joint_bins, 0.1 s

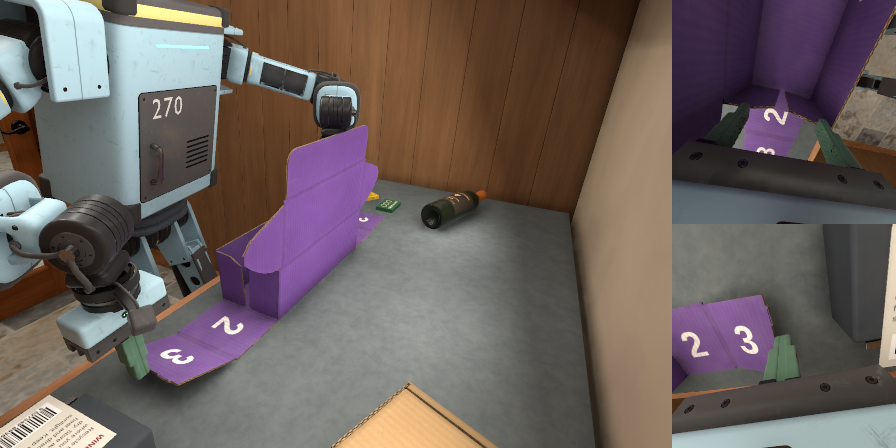R joints 2 66 -4 112 67 -84 31, 322 -454 51, 2 8 -100, -17 -98 -8, 0. L joints 84 29 -86 104 75 -89 -24, 419 100 119, 0 0 -100, -99 14 0, 87. Torso joints 505. Base. Camera 684 -755 450, -26 88 -41, 95 30 3

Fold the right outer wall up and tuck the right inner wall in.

123 123 140 122 147 130 116 0 128 128 128 127 128 128 128 201 128 128 128 128
